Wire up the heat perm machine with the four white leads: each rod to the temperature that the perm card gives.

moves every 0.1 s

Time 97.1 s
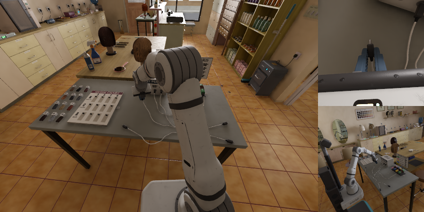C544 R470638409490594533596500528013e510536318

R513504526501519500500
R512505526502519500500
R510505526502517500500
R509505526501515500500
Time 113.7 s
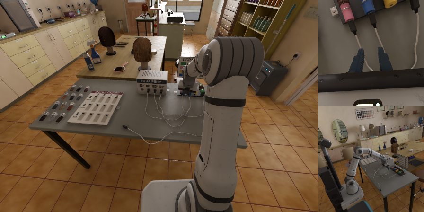C544 R547633410513594532593500462029e537530314

R516497469499519500500
R517497470499519501500
R518498470499519501500
R518499470499519500500
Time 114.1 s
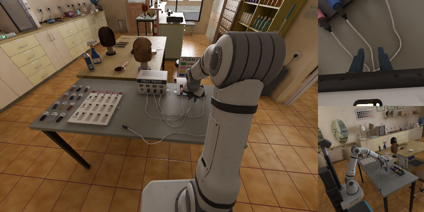C544 R553632399519594527580500441029e538526306

R518499470500519500500
R519500471500519500500
R519501471499519500500
R519501471499519500500
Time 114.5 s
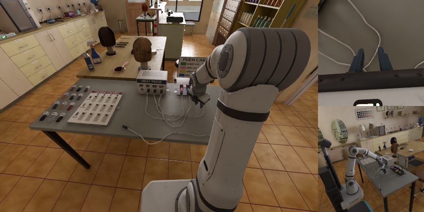C544 R562632385526595519558500418029e539523299

R519501471500519500500
R520502471500519500500
R520503471500519500500
R520503471500519500500
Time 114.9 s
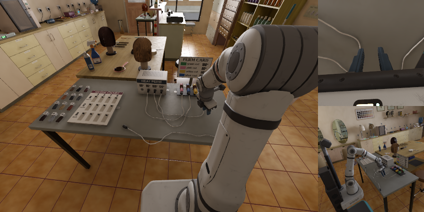C544 R570633374530595512536500407029e541522294

R519503471500519500500
R519504472499519500500
R519504472499519500500
R520504472500519500500
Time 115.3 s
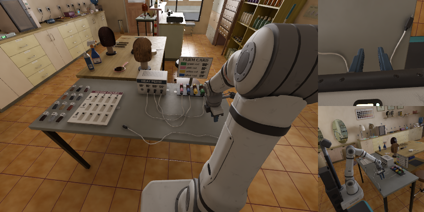C544 R578635362532595503508500400029e542521290

R520505471500519499500
R520506472500519499500
R519507472500519499500
R519508472500519500500
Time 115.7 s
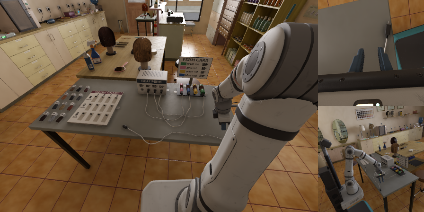C544 R588638348532595493476501403029e545520288

R518510473499519500500
R516511476499517499500
R513510479500514499500
R509508484500509500500
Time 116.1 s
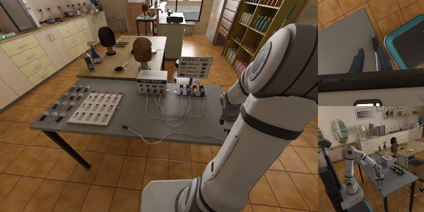C544 R594642338529594485454500411029e548521289

R506505490500506500500
R503503496
hold
hold
hold
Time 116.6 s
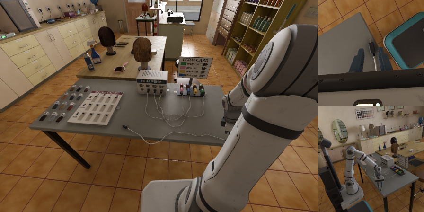C544 R595643337529594484451500413029e549521289

R500504499500499500500
R499510497500498500500
R499516497500498500500
R500518497500498500500
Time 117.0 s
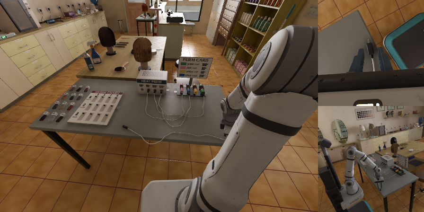C544 R595648336529594485453500412029e550522291

R500516499
R500510500
R500505500
hold
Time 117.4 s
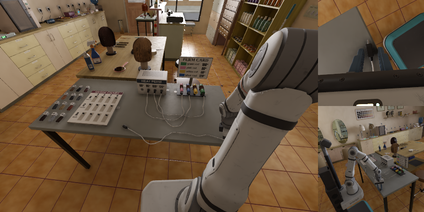C544 R595652335530594485454500411029e552523295

hold
hold
R500498500500500500471
R500497500
hold
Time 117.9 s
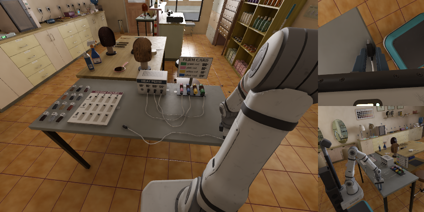C544 R595651335530594485454500411015e552523294

R500499500
hold
hold
R499496501500499500500
R499492503500498500500
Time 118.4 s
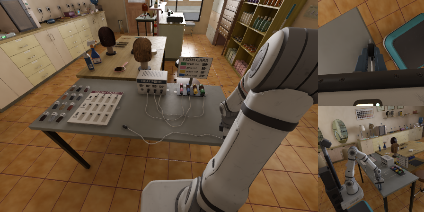C544 R595651335530594485454500411013e551523294

R497487507500494500500
R496484511500490500500
R493483517500486500500
R491484522500483501500
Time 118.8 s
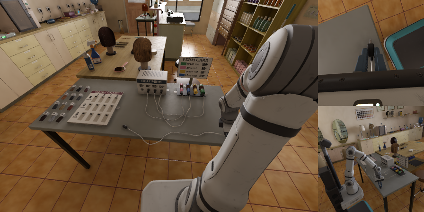C544 R593645340531594489467500406013e548521290

R490486525500481501500
R490489526500481501500
R489492527500481501500
R488494527500481501500
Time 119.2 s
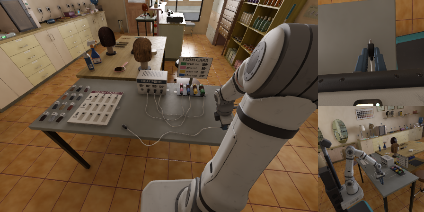C544 R588640351532595498494500400013e546521289

R488494527500481501500
R488495527500481501500
R489496528500481500500
R488497528500481500500
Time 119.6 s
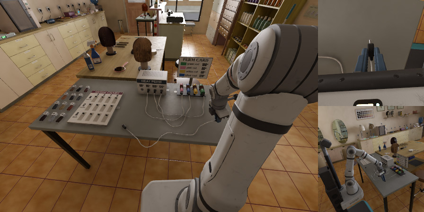C544 R583638363530595507523499403013e545521292

R488498528500481500500
R489499528501481501500
R489499528501481501500
R489499527500482500500
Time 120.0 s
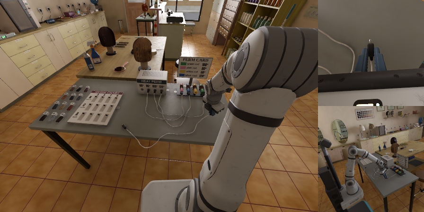C544 R578637375527595515549500413013e545523297

R489500528500482500500
R490501529500481500500
R490501528500481500500
R490501528501481500500
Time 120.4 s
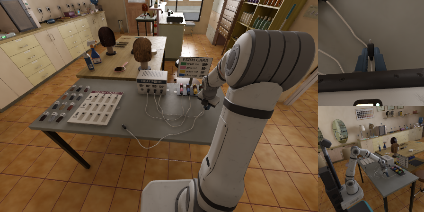C544 R574637386523595521569500427013e545525303

R490502528501481500500
R491503529501481500500
R492503529501481500500
R493503528501481499500
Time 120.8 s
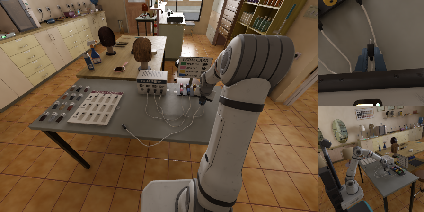C544 R570638400515595528588500453013e546528310

R493504528501481499500
R494505528501481500500
R496505528501483500500
R497505526501485500500
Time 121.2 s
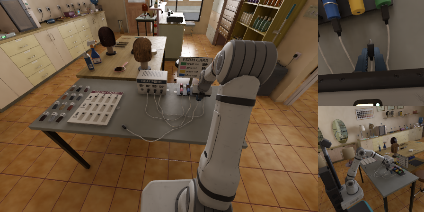C544 R567640412507594532598500478013e547533318

R498506524500489500500
R499505520500493500500
R500503514
R500502508
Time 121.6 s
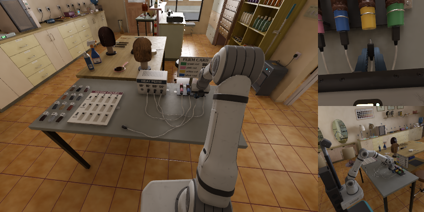C544 R567642420503594533599500489013e549538324

R500501504
hold
hold
hold
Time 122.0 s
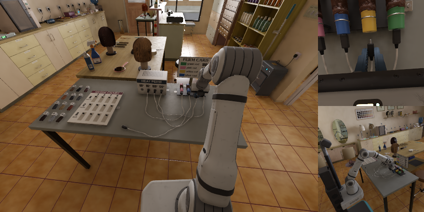C544 R567643421503594533599500489013e549538325

R501499502
R501498504
R502497506
R502497507
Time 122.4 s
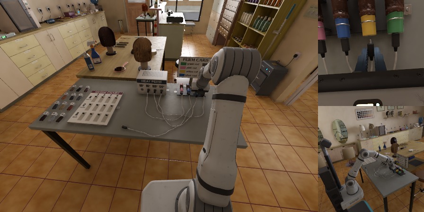C544 R567642423503594533599500489013e549539326

R501498507
R501499507
R501500506
R501500507
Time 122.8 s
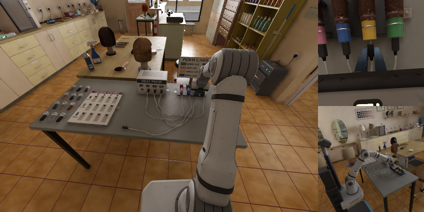C543 R567641426503595532599500489013e549540328

R501500509
R502501511
R502501510
R502501510
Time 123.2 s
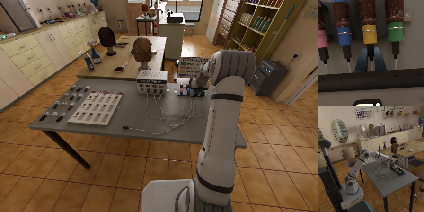C543 R567641428503595532599500490013e550542330

R502501511
R502501512
hold
hold
R502502509
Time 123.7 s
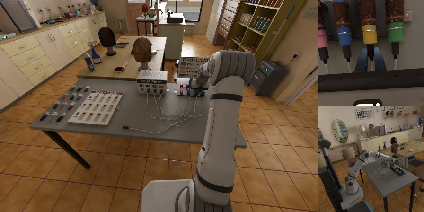C543 R567641428503595531600500490013e550542331

R501502505
R501502502
R501501500
R501501499
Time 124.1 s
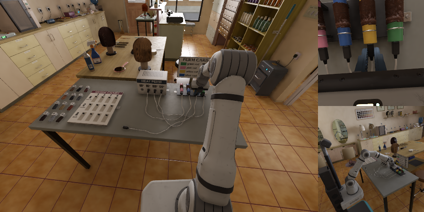C544 R567641427503594533599500490013e549541329

hold
hold
R501501499500500500516
hold
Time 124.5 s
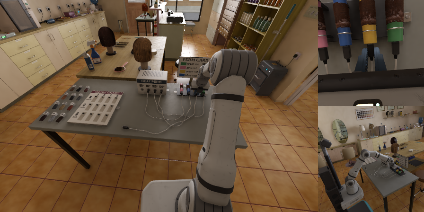C544 R567641427503594534599500490014e550541328

hold
hold
hold
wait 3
R499497498
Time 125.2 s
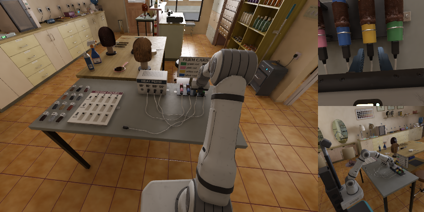C544 R568642427503594534599500490029e550541328

R499493495
R495488489500499500500
R491485482500497500500
R481484475499493500500
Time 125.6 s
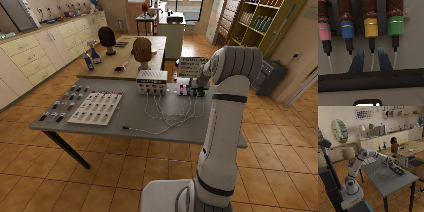C544 R565637422503594534600500492029e548537323

R473485470499489500500
R464489469499486500500
R459492469499484500500
R455495471499483500500
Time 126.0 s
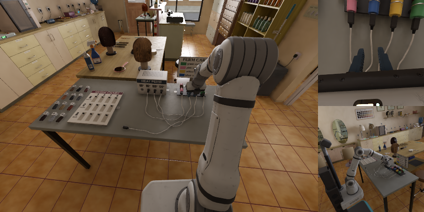C544 R551632409497595533599500511029e543529312

R454496472500483500500
R453498473500483500500
R452499474499483500500
R451500476499482501500
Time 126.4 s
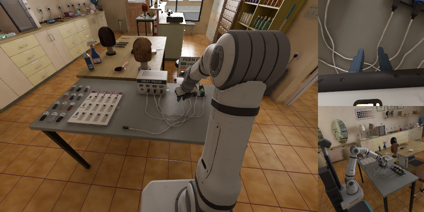C544 R531631398489595531594499535029e537525303

R451500476499482501500
R451501476500483501500
R451502477500483500500
R451502478500483500500
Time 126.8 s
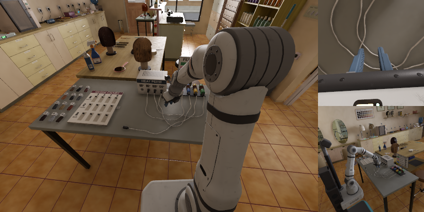C544 R511632387482595527581499558029e532523297

R451502477500482501500
R450503477500482501500
R450504478500483501500
R450505479500483501500
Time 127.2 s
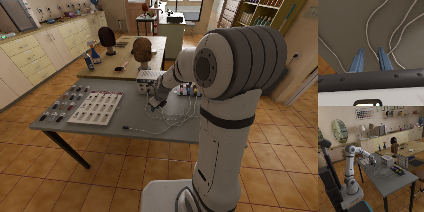C544 R492633378476595522566499575029e527522295

R451506478500483501500
R451507478500483502500
R451508478500483502500
R453509479500483502500
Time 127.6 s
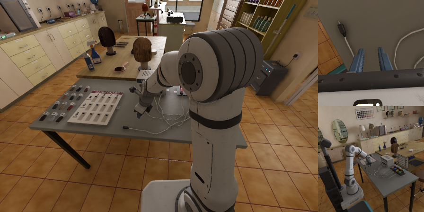C544 R469636368469594514542500591029e520523295

R455510480500484501500
R461511483500486501500
R469511486500489502500
R480508490500493502500
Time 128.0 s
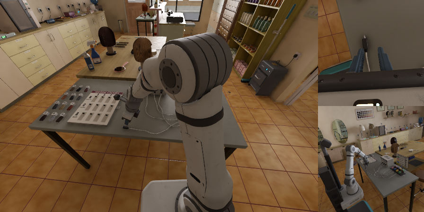C544 R453640361466594508524500597029e513526298

R488505494500496501500
hold
R499501499
R500500500500500500500
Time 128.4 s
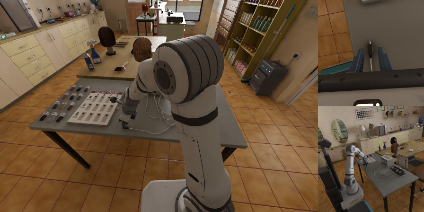C544 R449643358465593507519500598029e511526299

hold
hold
R501504499500501500500
R502510498500502500500
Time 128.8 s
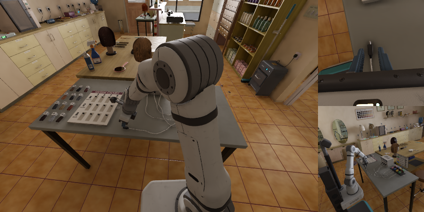C544 R449643358465593507519500598029e511527299

R502516498500503500500
R501518498
R500515499500501500500
R500510499
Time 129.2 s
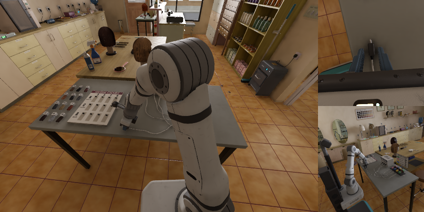C544 R449650358465593508522500598029e509528302

R501504500
hold
R500500500
hold
R500500500500500500471
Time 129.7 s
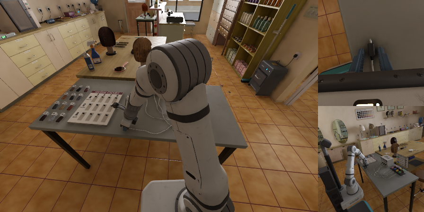C544 R449651358465593508522500598029e508529302

R500502500
R500503500
hold
hold
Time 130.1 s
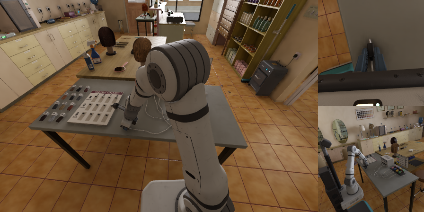C544 R449652358465593508522500598013e508529303

hold
R500497501500501500500
R501493503500503500500
R502486507500506500500
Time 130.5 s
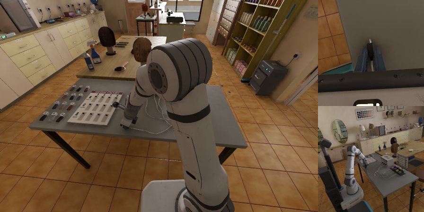C544 R450650358465593509525500597013e508529302

R503482512500509499500
R504481518500513499500
R505482523500516499500
R506484527500518499500
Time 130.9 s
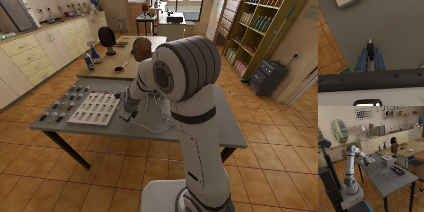C544 R451643365468594514541500591013e511527300

R506487529500519499500
R506491530500519500500
R507493530500518500500
R507494530500518500500
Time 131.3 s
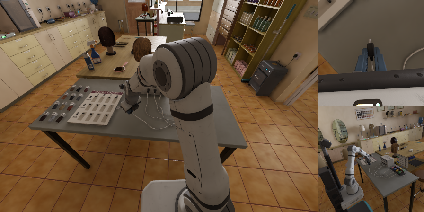C544 R454638380475594523567500574013e511528303

R507496531500518500500
R507498531500518500500
R507498531500518500500
R507499530500518500500
